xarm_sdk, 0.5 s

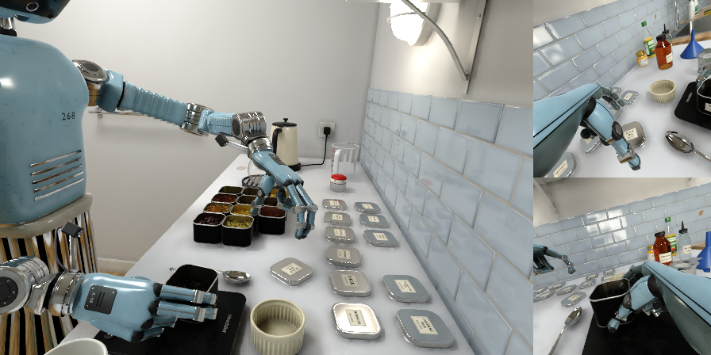R 456 -187 55, 34 75 -57, 94 -32 14, 78, tips 15 43 129, 25 138 127, 7 137 127, -10 64 58, -22 63 51. L 589 15 121, -19 -17 -97, -84 54 7, 108, tips 16 -23 127, 25 -155 128, 7 -156 127, -9 -63 72, -21 -60 63. Camera 640 -619 415, -11 95 -30, 99 13 3
right.set_servo_cartesian([456.2, -187.1, 55.4, 166.5, -54.1, 81.9])
right.set_gripper_position(611)
right.move_thumb(15.4, 43.4, 129.0)
right.move_index(25.3, 138.2, 127.3)
right.move_middle(6.7, 136.6, 127.3)
right.move_ring(-9.5, 64.1, 57.9)
right.move_little(-22.0, 62.9, 50.9)
left.set_servo_cartesian([588.8, 14.9, 121.2, 176.0, -14.5, -122.0])
left.set_gripper_position(850)
left.move_thumb(16.0, -23.2, 126.7)
left.move_index(25.3, -155.4, 127.5)
left.move_middle(7.0, -155.9, 127.3)
left.move_ring(-9.4, -63.3, 71.6)
left.move_little(-20.6, -60.3, 62.5)

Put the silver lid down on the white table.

right.set_servo_cartesian([453.0, -190.4, 41.0, 166.5, -54.1, 82.0])
right.set_gripper_position(599)
right.move_thumb(16.4, 36.4, 129.0)
right.move_index(25.5, 143.2, 129.3)
right.move_middle(6.8, 142.7, 128.3)
right.move_ring(-9.5, 63.1, 62.9)
right.move_little(-20.0, 60.9, 57.9)
left.set_servo_cartesian([578.6, 19.7, 141.9, 173.9, -19.8, -119.0])
left.move_thumb(16.1, -22.8, 126.0)
left.move_index(25.3, -154.7, 127.6)
left.move_middle(7.0, -155.7, 127.3)
left.move_ring(-9.5, -63.2, 71.5)
left.move_little(-19.9, -60.4, 62.7)
